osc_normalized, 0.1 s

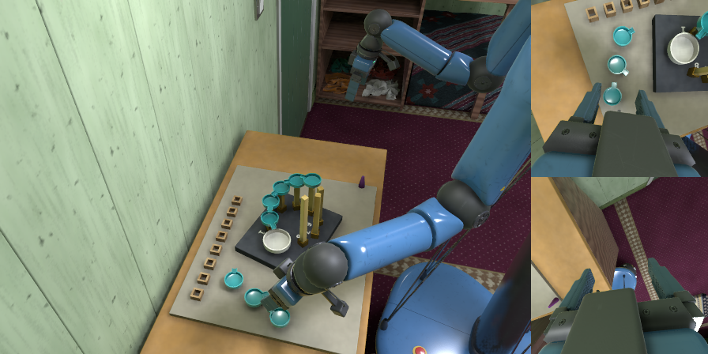R 523 -200 153, 17 0 -98, 0 -100 0, 94. L 418 543 108, 46 -12 -88, -25 -97 0, 61. Camera 175 1003 935, 36 -63 -69, -88 -47 -3

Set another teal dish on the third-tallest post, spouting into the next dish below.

[0.000, 0.000, 0.000, 0.000, 0.000, 0.000, -1.00, -0.006, 0.018, -0.078, -0.003, -0.007, -0.001, -0.29]
